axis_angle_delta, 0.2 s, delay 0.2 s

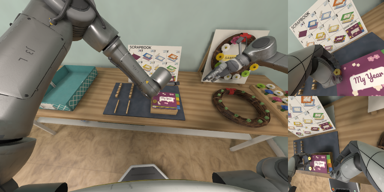R 544 -375 236, -38 86 -35, 57 -8 -82, 5, tips 16 35 135, 17 66 135, 7 47 80, -11 44 71. L 581 -107 101, 0 1 -100, -100 -5 0, 17, tips 16 -33 134, 25 -65 135, 6 -67 135, -11 -43 68. Base. Head -3 48. Camera 133 -8 569, 67 -3 -75, -5 -100 0

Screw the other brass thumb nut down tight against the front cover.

right position: 0.0 0.0 0.0; gripper: 0.5; thumb: 0.0 0.0 0.0; index: 0.0 0.0 0.0; middle: 0.0 0.0 0.0; ring: 0.0 0.0 0.0
left position: -0.1 0.1 0.0; rotation: -0.01 0.00 -1.00 51.3; gripper: 0.1; thumb: 0.2 -2.0 -0.6; index: -0.2 0.9 -0.3; middle: 0.0 0.8 -0.3; ring: 0.0 -0.1 -0.5
base: 0.0 0.0 0.0
